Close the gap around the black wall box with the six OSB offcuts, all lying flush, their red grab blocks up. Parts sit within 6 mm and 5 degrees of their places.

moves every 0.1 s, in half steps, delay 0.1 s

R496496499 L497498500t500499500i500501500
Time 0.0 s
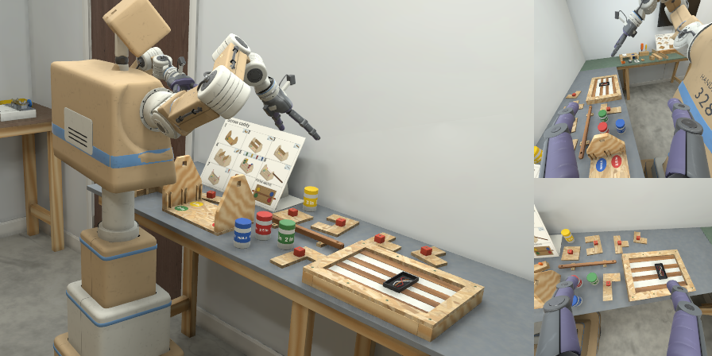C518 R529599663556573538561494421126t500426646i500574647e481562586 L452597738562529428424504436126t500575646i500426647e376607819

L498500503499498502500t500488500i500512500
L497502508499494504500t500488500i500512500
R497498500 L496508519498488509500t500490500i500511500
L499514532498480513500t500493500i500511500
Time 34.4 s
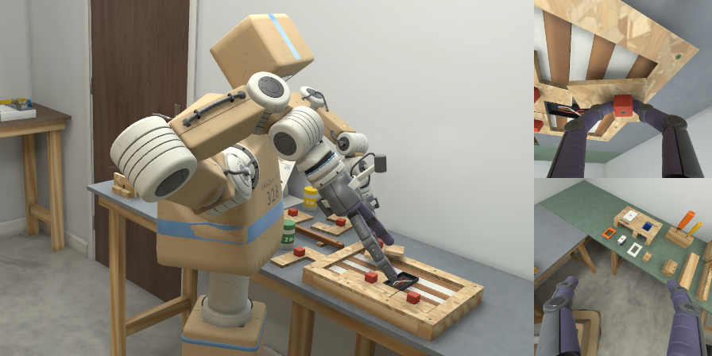C518 R557599468566573485484494402126t500426646i500574647e468562451 L595682673539591487530500595019t500519645i500483646e537591720

L430502454498538499500
L431504455500538500500
L443506463499532502500
L454508471499524502500
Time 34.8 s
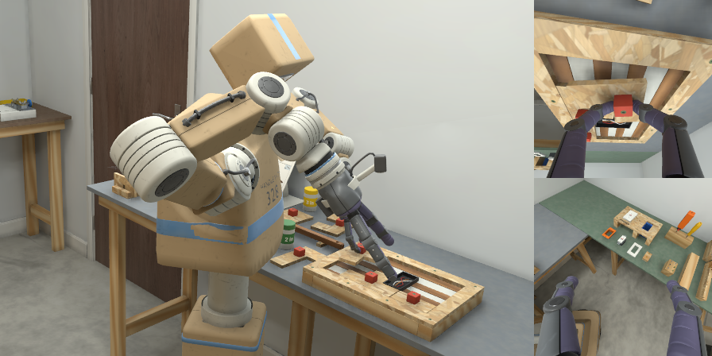C518 R557599468566573485484494402126t500426646i500574647e468562451 L580682663535591477556500583019t500519645i500483646e532593722

L468508479500516500500
L481508489500510500500
L491504496
hold
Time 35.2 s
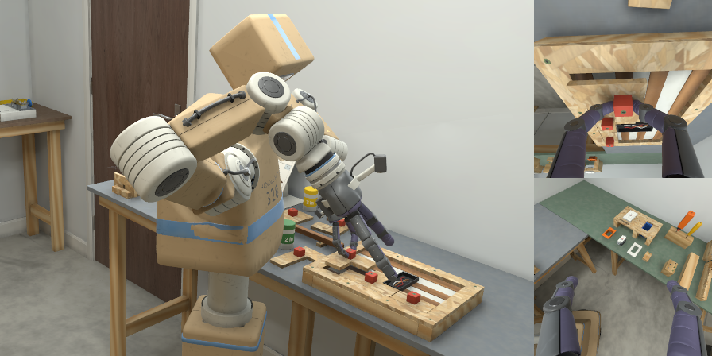C518 R557599468566573485484494402126t500426646i500574647e468562451 L573685658531591472566500575019t500519645i500483646e531594722

hold
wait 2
L500498500
hold
L500498500
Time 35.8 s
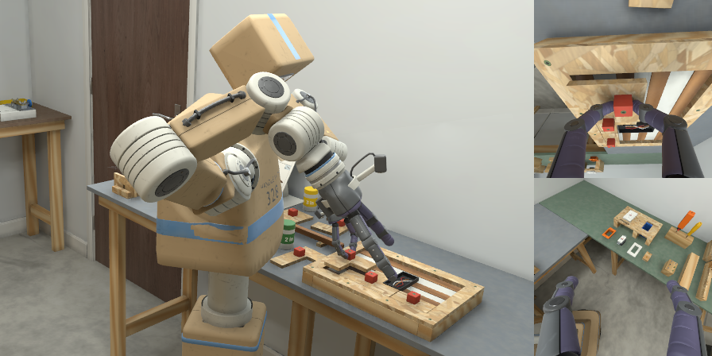C518 R557599468566573485484494402126t500426646i500574647e468562451 L573685658531591472566501575019t500519645i500483646e531594722

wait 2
L497502500
L496506502498500499500
L496508502
L497510500
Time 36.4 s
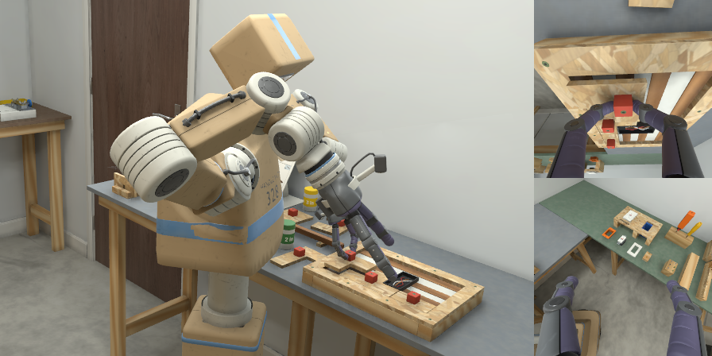C518 R557599468566573485484494402126t500426646i500574647e468562451 L573686658531591472566501575019t500519645i500483646e531595722

L498510499
L496510499t500479491i500530485
L496508499t500483493i500525489
L496508499t500485494i500522491
